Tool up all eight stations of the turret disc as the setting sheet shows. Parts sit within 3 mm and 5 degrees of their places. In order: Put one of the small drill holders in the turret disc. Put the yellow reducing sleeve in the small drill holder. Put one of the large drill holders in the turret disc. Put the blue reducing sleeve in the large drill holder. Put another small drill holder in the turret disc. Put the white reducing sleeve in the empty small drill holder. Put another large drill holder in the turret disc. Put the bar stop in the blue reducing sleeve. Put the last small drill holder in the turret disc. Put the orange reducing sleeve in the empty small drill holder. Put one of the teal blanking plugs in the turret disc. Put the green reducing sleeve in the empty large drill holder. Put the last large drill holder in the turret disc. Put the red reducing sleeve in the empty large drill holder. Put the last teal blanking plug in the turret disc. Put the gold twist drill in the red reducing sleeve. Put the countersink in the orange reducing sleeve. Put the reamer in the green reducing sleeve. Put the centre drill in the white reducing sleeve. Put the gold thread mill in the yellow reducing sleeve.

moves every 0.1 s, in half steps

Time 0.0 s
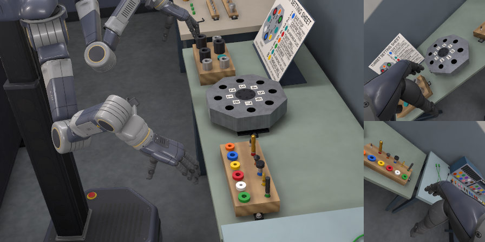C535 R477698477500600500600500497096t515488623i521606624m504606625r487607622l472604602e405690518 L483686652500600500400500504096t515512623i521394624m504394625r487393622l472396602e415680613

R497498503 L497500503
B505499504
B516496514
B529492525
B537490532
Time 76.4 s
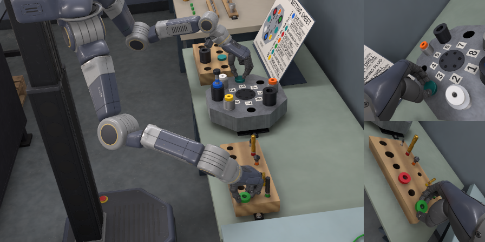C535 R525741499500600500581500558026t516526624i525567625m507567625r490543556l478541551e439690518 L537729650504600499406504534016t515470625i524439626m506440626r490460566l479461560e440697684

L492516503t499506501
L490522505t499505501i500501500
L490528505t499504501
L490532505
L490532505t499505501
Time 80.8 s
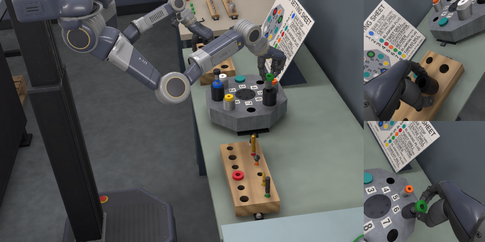C535 R559707608500600500581500558026t517525624i524567625m507566625r490543556l478541551e477677548 L504732706499600500406499533055t515488625i524419626m506418625r490460566l479461560e416703684

hold
hold
R500506500497500497500 L501498499t500495500i500505500m500505500
R501514501496500496500e503496500 L504498498
R500522503497500497500 L503496500i500505500m500505500
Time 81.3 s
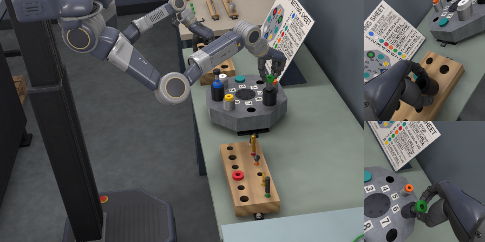C535 R559709608501600498581500558026t517525624i524567625m507566625r490543556l478541551e477677548 L505732706499600500406499533048t515485625i524422626m506422626r490460566l479461560e417702684

R500524500 L500492500t500496500i500506500m500505500
R496532499 L499492499t500496500i500501500m500505500
R497536497 Lt500494499i500504499m500503499
R497530497 Lt502478496i499511498m500509497r500500498l500500498
R497520500 Lt503464489i498518496m500516494r500500497
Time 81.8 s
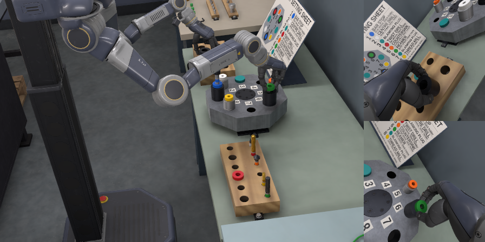C535 R559718608502600498581500558026t517525624i524567625m507566625r490543556l478541551e475679548 L505731706499600500406499533042t515483625i524425626m506425625r490460566l479461559e417702684

R499510499 Lt504461487i498520495m499518494l501500497
Lt504460486i497522494m499520493r500500497
R497500497 Li497523494r500500497l501499498
Lr500500497l500500498
R497502497t501529490i498485496m499485494 L499494499r500500497l500500498
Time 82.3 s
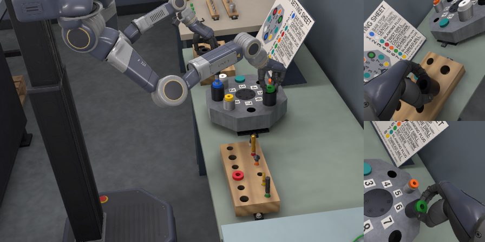C535 R559719608502600498581500558026t517525624i524567625m507566625r490543556l478541551e475680549 L505731706499600500406499533040t515481625i524425625m506426625r491460561l479460555e417702684

R497500497t500510498i499495499m499495498 L499482499
Rt500499500i500501500m500501500 L499468499r500499497l500499498
R497498497t500498500i500502500m500502500 L499444499
R497492497t501498500i500504500m501503500 L499420499e512488535
R497474495t500497500i500504500m501504500 L499412499r499499499l500499498e517484541
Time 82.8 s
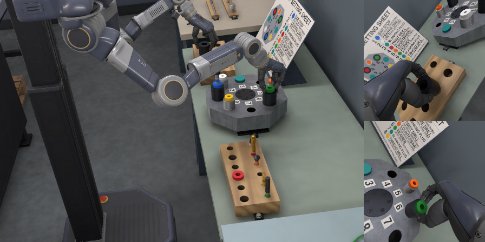C535 R559719608502600498581500558032t516522625i524569625m507569625r490543556l478541551e475680548 L505722706499600500406499533040t515481625i524425625m506426625r491459557l479459553e419701688

R493456486t500494500i500507500m500507500r500498504l500500503 L500418494e521484537
R480456459500502500500t499496500i500504500m499505500r500499504l500499503 L510432482e525484530
R469468430r500498507l501498506 L523446467r500498499e528484525
R460486409t499501500r500499505l501499503 L537458450e532486521
R457498401501502501500r500500504l500500503 L544468438e538486515
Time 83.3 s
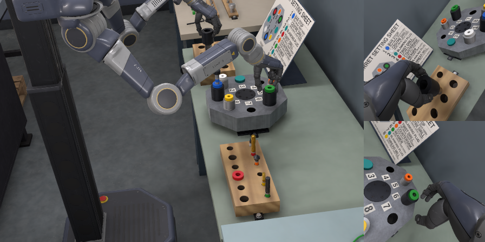C535 R554710595502600498582500557042t516518625i524575625m506575625r490540563l479540556e470683540 L510706700499600500406499533040t515481625i524426625m506426625r490457556l478458551e425697695

R455508399i499500500r500500502l500500502 L550476435e540486509
R455512399501502501500r500500502 L551482436e543486506
R455514399501504501500 L553486434e543486503
R455514399r500500501l501500501 L551488433e545484500
R455514399499504501500 L551490433e545482497
